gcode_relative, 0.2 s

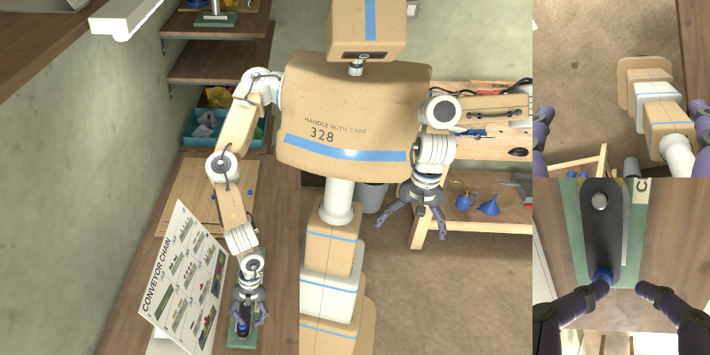R 482 -174 70, 20 3 -98, -21 98 -2, 24, tips 0 -20 144, 0 21 147. L 356 202 444, 0 0 -100, 0 -100 0, 126, tips 0 75 146, 0 -74 147. Base. Camera 1121 74 1160, -75 -23 -63, -28 96 0

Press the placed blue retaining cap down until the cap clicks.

T1 G91 G1 X-1.4 Y-0.2 Z11.0 A0.0 B0.0 C0.0 S29.2
T1 M100 (thumb) 0.0 -2.5 1.1
T2 G91 G1 X1.1 Y0.1 Z-0.4
